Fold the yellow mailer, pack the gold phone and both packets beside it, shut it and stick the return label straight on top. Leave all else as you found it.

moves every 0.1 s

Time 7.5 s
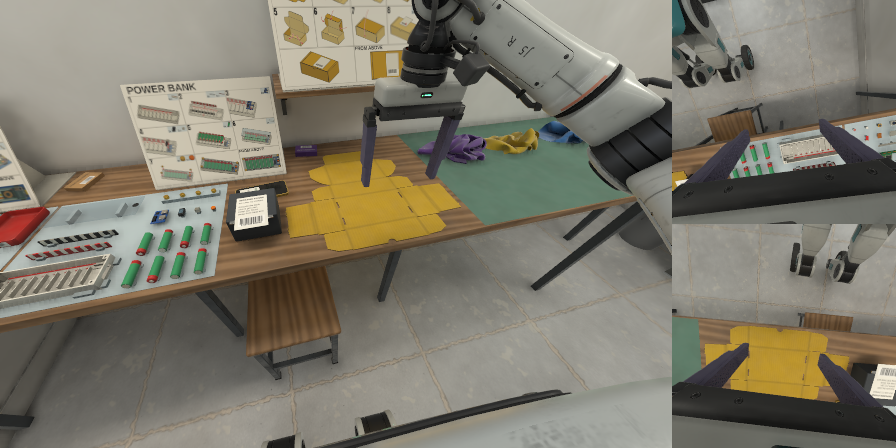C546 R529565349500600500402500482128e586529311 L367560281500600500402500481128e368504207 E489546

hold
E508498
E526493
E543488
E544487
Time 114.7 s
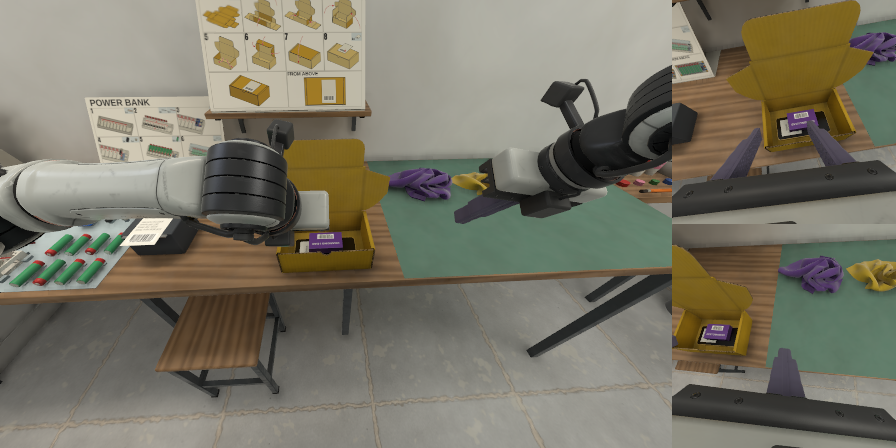C543 R557570335485585550599517501000e628523258 L478576336499577564600500502084e405535299 E500543

B500500466
L501500500 B500500460
B500500455
B500500450
R500500499 B500500445
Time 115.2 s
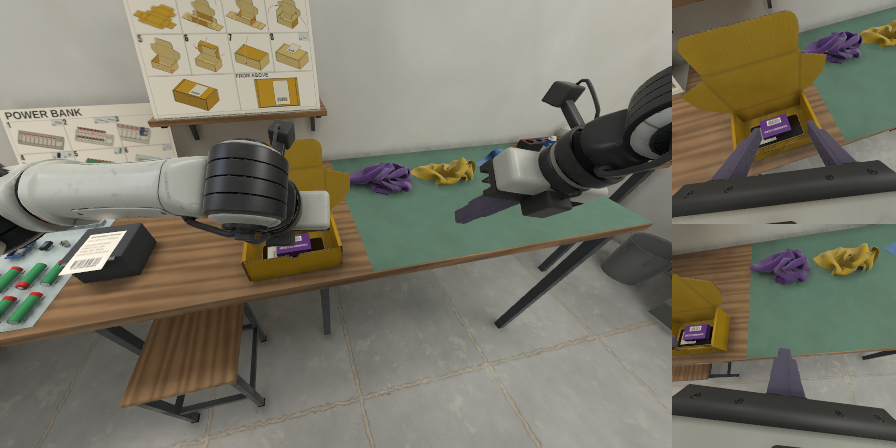C543 R557570335485585550599517501000e628524258 L479576336499577564600500502084e405535299 E500543

R501500499 B500500440
B500500436
L501500500500501500500 B500500432
B500500428
B500500425
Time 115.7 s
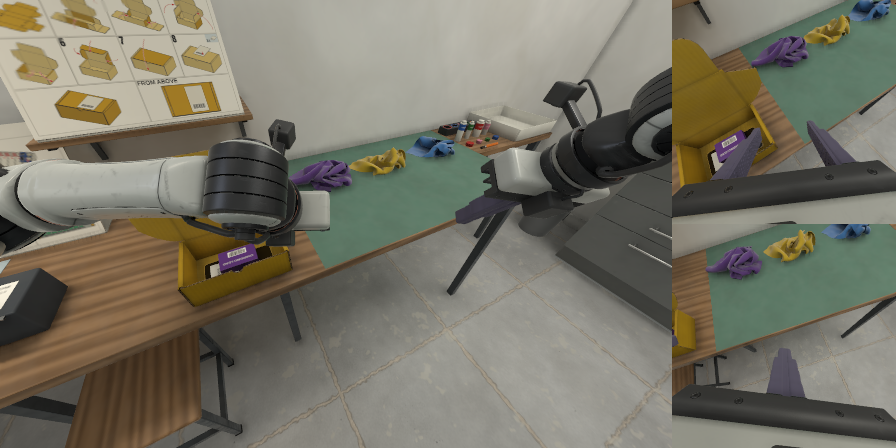C543 R557570334485585550599517501000e628524257 L479576336499577564600500501084e405535299 E500543

B500500423
B500500421
B500500419
B500500418
B500500418
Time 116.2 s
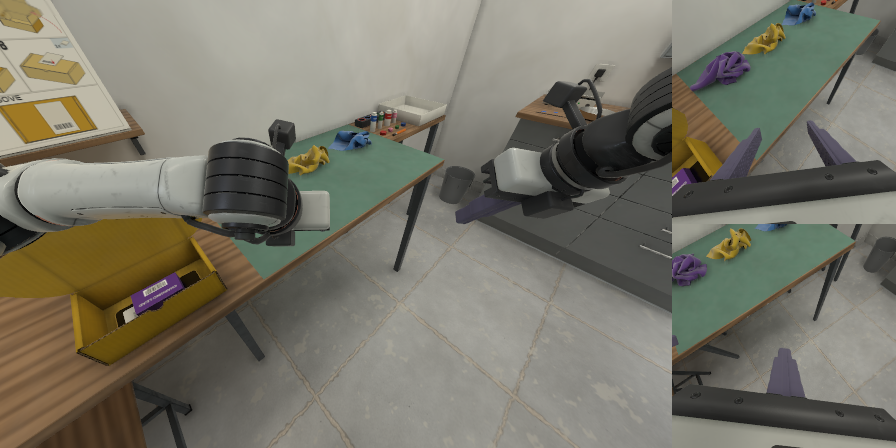C543 R557570334485585550598517501000e628524257 L479576336499577564600500501084e405535299 E500543

B500500417
B500500417
B500500418
B500500420
B500500421
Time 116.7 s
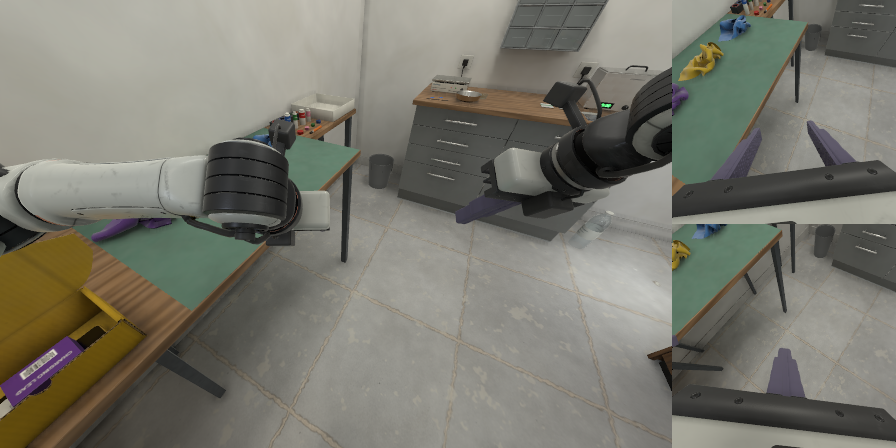C543 R557570334484585550598517501000e628524257 L479576336499577564600500501084e405535299 E500543

B500500423
B500500426
B500500430
B500500433
B500500437
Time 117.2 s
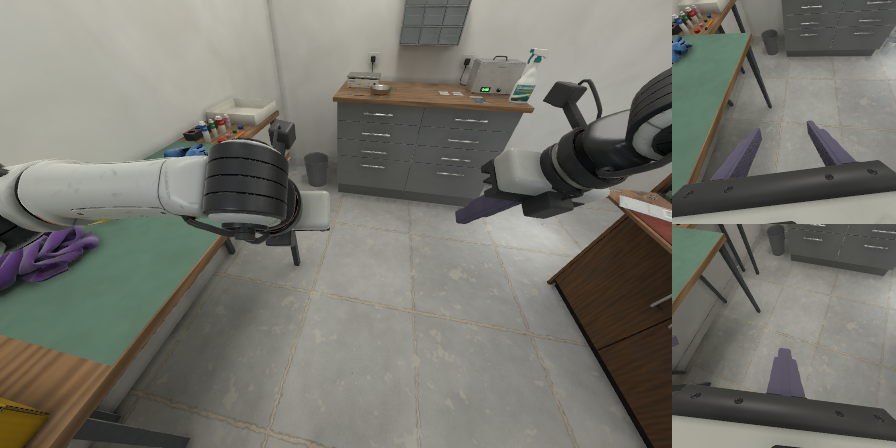C543 R557570334484585550598517501000e628524257 L479576336499577564600500501084e405535299 E500543

B500500441
B500500446
B500500451
B500500456
L499500500 B500500462
